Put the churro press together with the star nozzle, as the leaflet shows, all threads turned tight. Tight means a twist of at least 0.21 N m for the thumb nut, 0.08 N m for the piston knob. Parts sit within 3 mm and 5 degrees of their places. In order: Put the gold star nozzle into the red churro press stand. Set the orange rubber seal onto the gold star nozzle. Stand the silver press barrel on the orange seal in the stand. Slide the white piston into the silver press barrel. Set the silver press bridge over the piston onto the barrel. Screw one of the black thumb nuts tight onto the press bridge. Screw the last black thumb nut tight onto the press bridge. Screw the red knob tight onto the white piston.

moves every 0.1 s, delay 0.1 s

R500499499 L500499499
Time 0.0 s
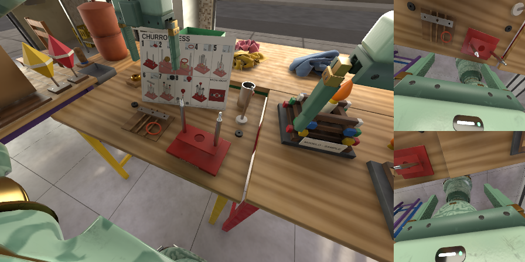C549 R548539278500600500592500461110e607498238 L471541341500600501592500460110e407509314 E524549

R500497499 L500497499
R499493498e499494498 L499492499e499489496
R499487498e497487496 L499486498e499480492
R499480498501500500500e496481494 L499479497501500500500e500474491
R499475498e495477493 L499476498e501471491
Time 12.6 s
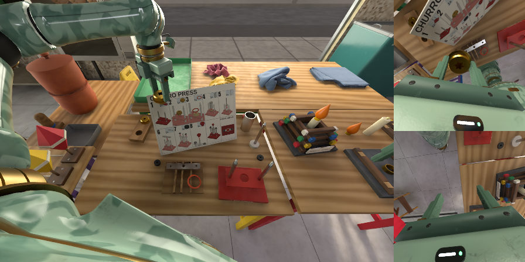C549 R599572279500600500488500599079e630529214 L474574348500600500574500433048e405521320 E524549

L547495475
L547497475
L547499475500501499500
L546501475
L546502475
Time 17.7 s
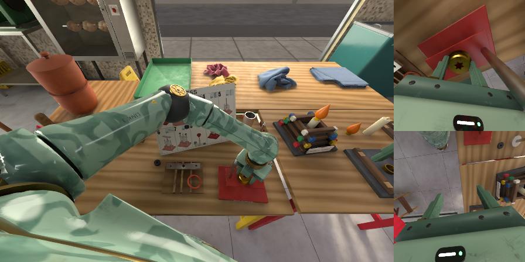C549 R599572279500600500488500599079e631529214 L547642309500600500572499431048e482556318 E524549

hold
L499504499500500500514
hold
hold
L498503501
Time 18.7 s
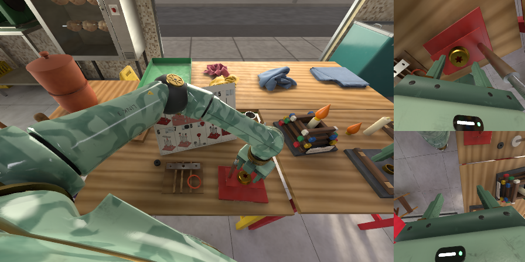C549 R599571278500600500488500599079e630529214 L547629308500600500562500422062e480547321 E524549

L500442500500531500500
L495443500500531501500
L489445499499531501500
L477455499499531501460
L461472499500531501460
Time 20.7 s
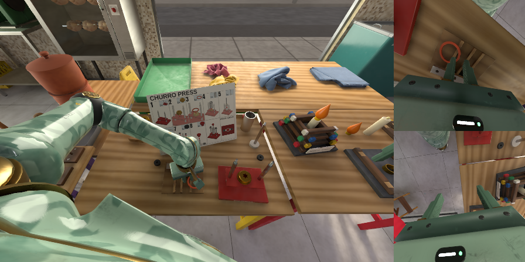C549 R599571278500600500488500599079e630529214 L488647307499600500405499470018e423567323 E524549

hold
hold
hold
L500507500
L500515500500499500500
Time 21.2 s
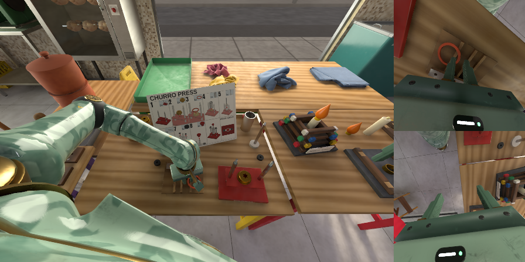C549 R599571279500600500488500599079e630529214 L488650307500600500405500470018e423568323 E524549

L500517500
L500513500500499499500
L500507500
hold
hold
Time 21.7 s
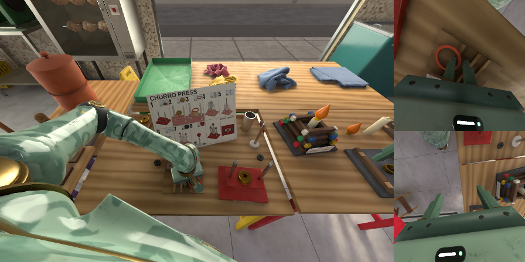C549 R599571279500600500488500599079e630529214 L489655308501600500405501469018e423571322 E524549

L500502499500500500482
hold
L499502499500500501500
hold
hold
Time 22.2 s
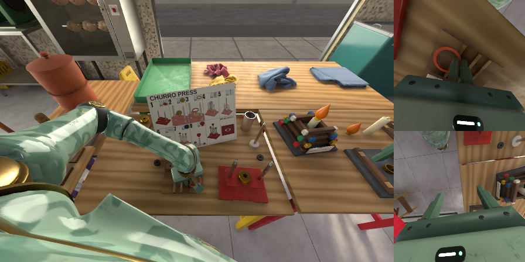C549 R599571279500600500488500599079e630529214 L489655308500600501405501468006e424571322 E524549

hold
L499487499500498500500
L499470499500496500500
L500455500500492500500
L500449500499488501500
L503446499499487501500
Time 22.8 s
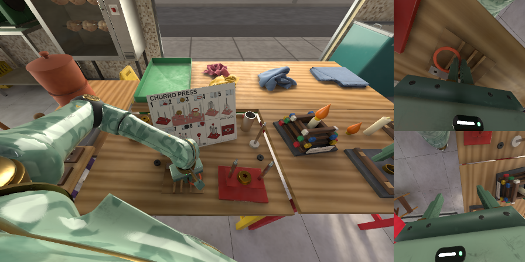C549 R599571279500600500488500599079e630529214 L489639307501600501409501458006e421563324 E524549

L507446499500487501500
L513448498500487500500
L519450498500487500500
L526453497499487501500
L532456496499487501500
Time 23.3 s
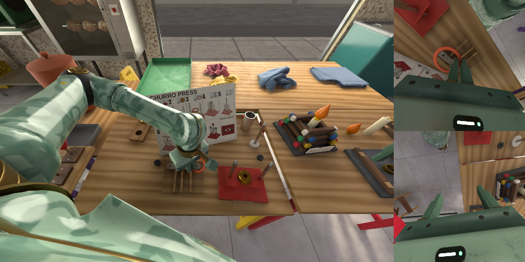C549 R599571279500600500488500599079e631529214 L495615307501600501420501440006e429546330 E524549

L538461496500487500500
L542466495500487500500
L546472495500487500500
L549479495500487499500
L551487494500487499500
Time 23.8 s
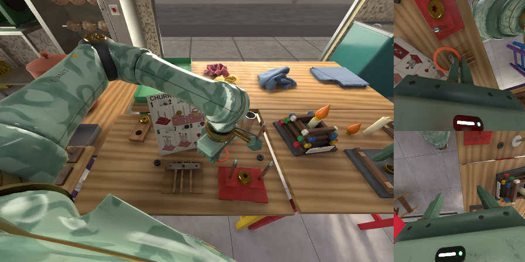C549 R599571279500600500488500599079e630529214 L516597304499600500436500423006e452532331 E524549

L551495494500487499500
L550507495501487499500
L545521495501487499500
L533536496501487499500
L520546498500487499500
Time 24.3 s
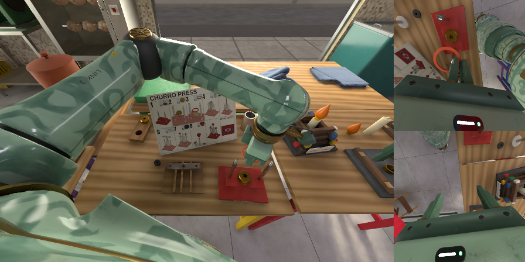C549 R599571279500600500488500599079e630529214 L543603302499600500459500409006e475535324 E524549

L509551500500487499500
L502552500501488499500
L499547500501492499500
L498540500500496499500
L498529500500498499500
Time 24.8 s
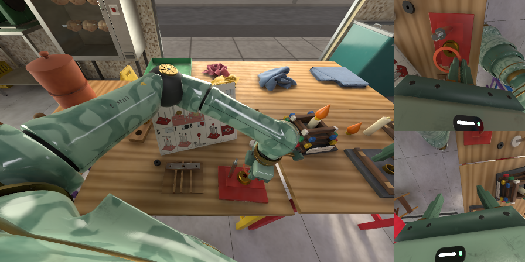C549 R599571279500600500488500599079e630529214 L545627302499600500475500403006e479550321 E524549

L499520500
L499511500
hold
L499501500
hold
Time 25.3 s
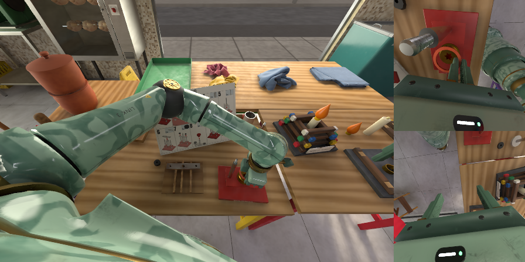C549 R599571279500600500488500599079e630529214 L545633302500600500476500403006e479554320 E524549

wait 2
L499504500
L499508501
L499509500
L500507500
L500506500
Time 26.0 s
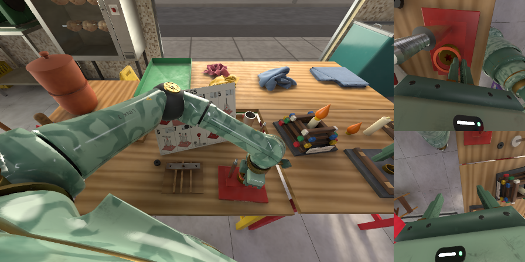C549 R599571278500600500488500599079e630529214 L545637302500600500476500403006e479557320 E524549

L500506500
L499504499
hold
hold
hold
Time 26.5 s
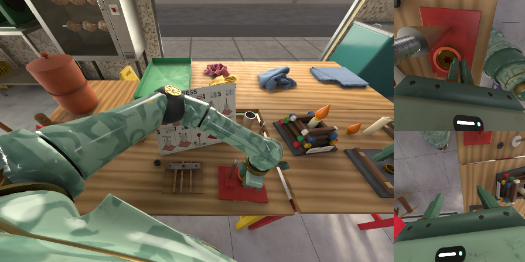C549 R599571279500600500488500599079e630529214 L545638302500600500476500403006e479558319 E524549

L499500500500500500510
L499500500500500500509
hold
hold
L500493499
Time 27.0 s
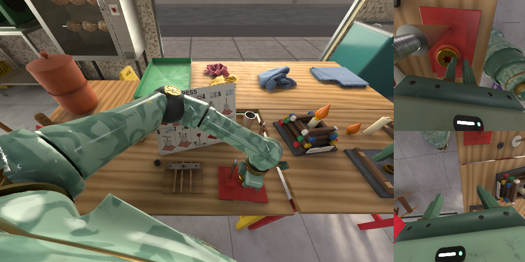C549 R599571279500600500488500599079e630529214 L545638302500600500476500403015e479558319 E524549

L500480499
L499465500500501500500
L498454501
L494449503500502500500
L489448505500502501500
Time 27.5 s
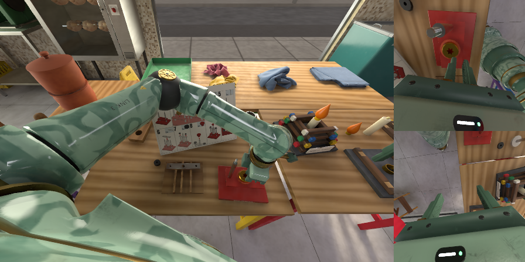C549 R599571279500600500488500599079e630529214 L544620302501600501474501403015e476546323 E524549

L482450508499502501500
L475453511499502501500
L470457514500502500531
L466460515500502500500
L462464516499503501500
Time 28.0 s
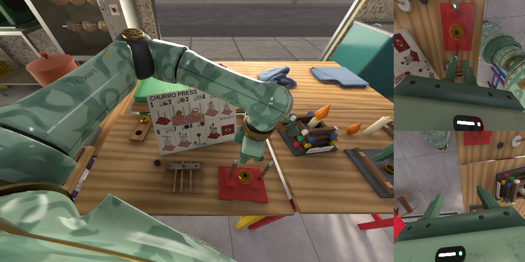C549 R599571279500600500488500599079e630529214 L531597308501600501471501404046e461529328 E524549

L460467517
L458471518500502501500
L456473520500502501500
L455476520500502501500
L454478521500502501500
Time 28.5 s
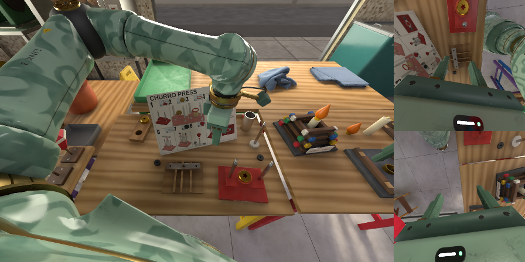C549 R599571279500600500488500599079e630529214 L509582318501600500467501406046e437520329 E524549

L453481521500502501500
L452484521499502501500
L452486521499503501500
L451488522
L453490521500502501500
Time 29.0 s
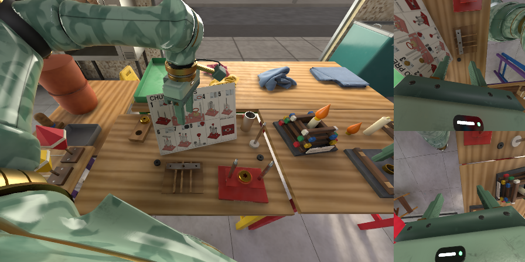C549 R599571279500600500488500599079e630529214 L482573330501600500463500407046e411520323 E524549

L456493519500502501500
L462495516
L469497514500501501500
L479499509
L491500504
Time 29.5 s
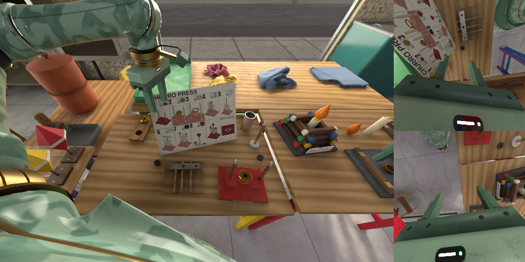C549 R599571279500600500488500599079e631529214 L466571337500600500461500408046e397524316 E524549

L498500501
hold
hold
B501500503
B504499512
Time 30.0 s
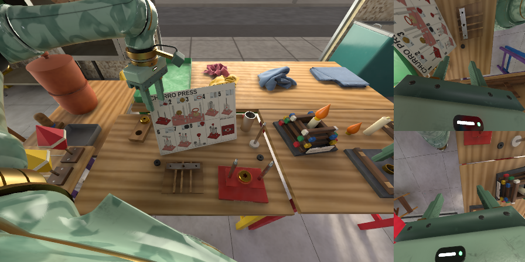C549 R599571279500600500488500599079e630529214 L466571337500600500461500408046e397524316 E524549

B509497525
B514496539
B519495551
L499500501 B522493561
B525492569
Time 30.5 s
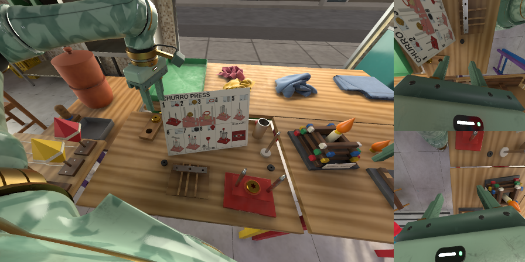C549 R599571278500600500488500599079e629529210 L466571337500600500461500408046e399524317 E524549

B527493575
B529493578
B529492578
B527492576
B525493571
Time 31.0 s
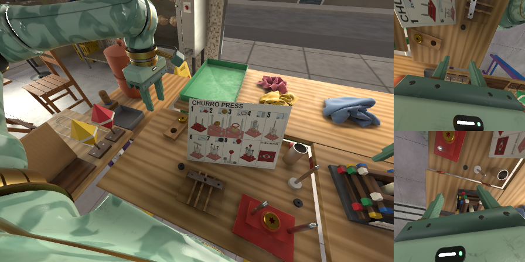C549 R598571278500600500488500599079e630529214 L466571337500600500461500408046e397524315 E524549

B523494563
B520494553
B515495541
B510497528
B505498514
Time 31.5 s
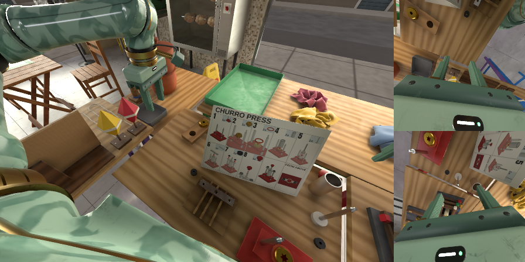C549 R598571278500600500488500599079e630529214 L466571337500600500461500408046e397524315 E524549

hold
hold
hold
hold
hold
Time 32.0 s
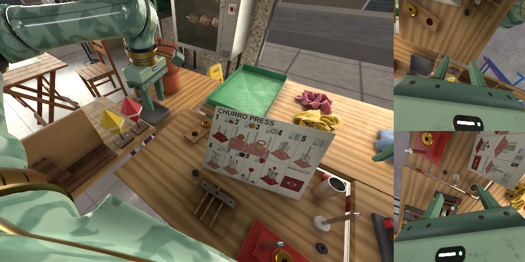C549 R599571279500600500488500599079e630529214 L466571337500600500461500408046e397524315 E524549

hold
hold
E490502
E466507
E433514
E399521
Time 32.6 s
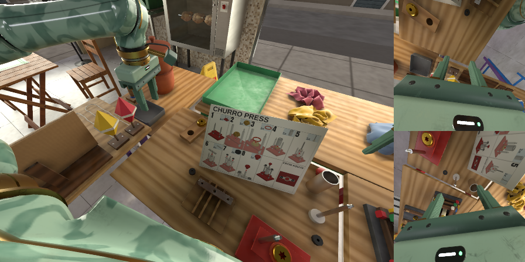C551 R593571290500600500477500597079e631529229 L454571333500600500471500404046e388523304 E518551

E372526
E356529
E353529
E364527
E388523
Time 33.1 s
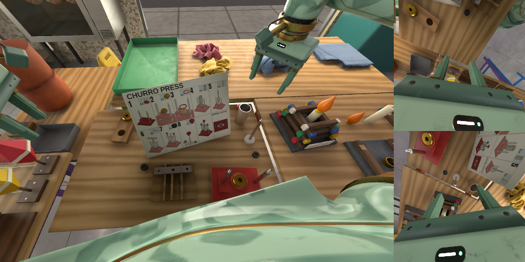C560 R523568341500600500415500553079e593525325 L394568275500600500547500412046e367520208 E473560

E421516
hold
hold
hold
hold
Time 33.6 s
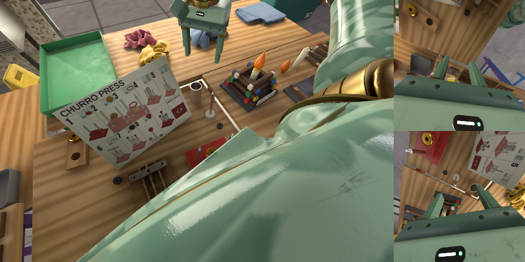C562 R500567345500600500406500534079e572525344 L387567253500600500564500423046e375520182 E461562

hold
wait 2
R499503512
R497508526
R496517537
R496525540
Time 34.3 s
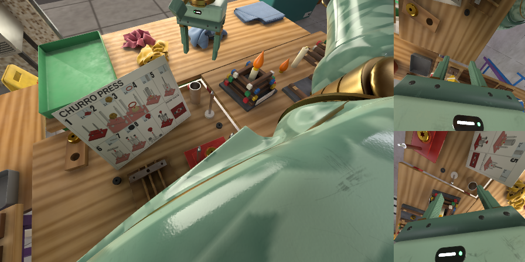C562 R498571354500600499406500534079e570526345 L387567253500600500564500423046e375520182 E461562

R496532539
R496537537501499500500
R497541533
R497544529
R497547525
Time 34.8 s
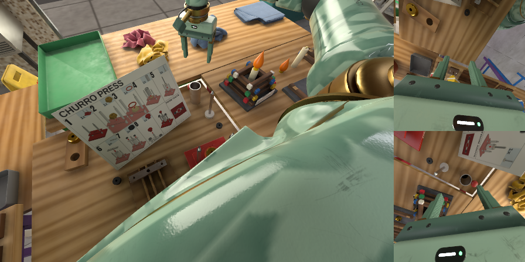C562 R496590372500600499406501534079e564534347 L387567253500600500564500423046e375520182 E461562

R498549521
R499549515
R499548510
R499543506
R500537503501499500500
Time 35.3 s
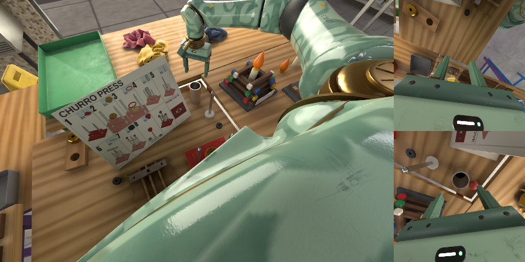C562 R495615380500600499406501534079e558545347 L387567253500600500564500423046e375520182 E461562

R500527501
R500519500
R500509499
R500503499
hold
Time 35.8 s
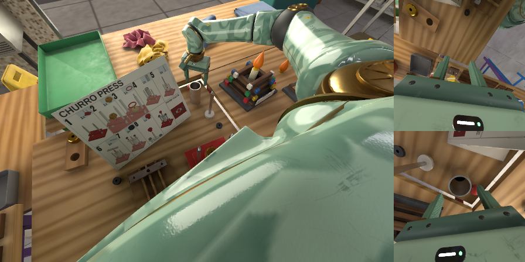C562 R495624380500600500406500533079e556549347 L387567253500600500564500423046e375520182 E461562

hold
R497508497
R495517494
R496524494
R498525498
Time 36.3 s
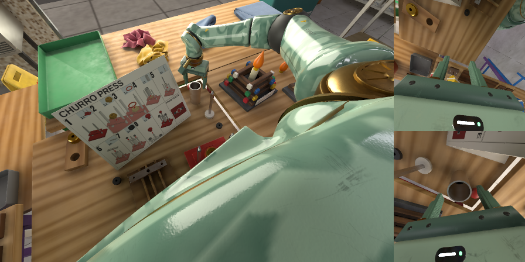C562 R493631378500600500406500533079e554552346 L387567253500600500564500423046e375520182 E461562

R500522499
R500517500
R500509500501501501500
R500503499
hold
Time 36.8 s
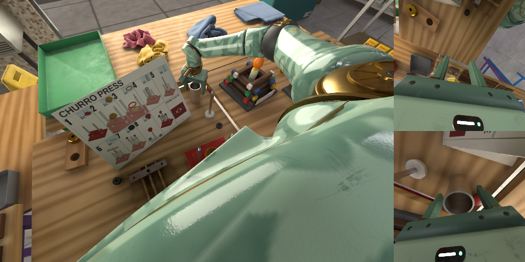C562 R493638378499600500406499534079e553556346 L387567253500600500564500423046e375520182 E461562

R501500500500499500460
R500500500500500500460
R500499500500500500460
R500499500500500500490
R500499499500500500490
R500499499500500500490
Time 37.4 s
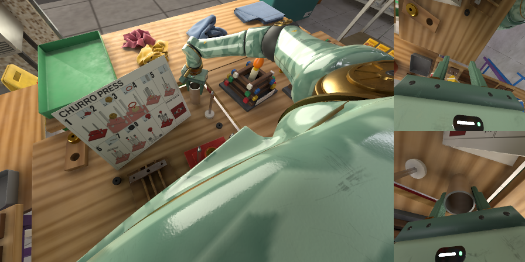C562 R493638378500600500406500534056e553556346 L387567253500600500564500423046e375520182 E461562

hold
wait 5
R500498500
hold
hold
hold
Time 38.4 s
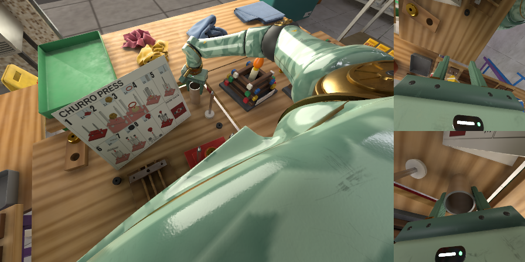C562 R493638378500600500406500534056e553556346 L387567253500600500564500423046e375520182 E461562

R500485499
R500470499
R500455500
R500448499
R500443500
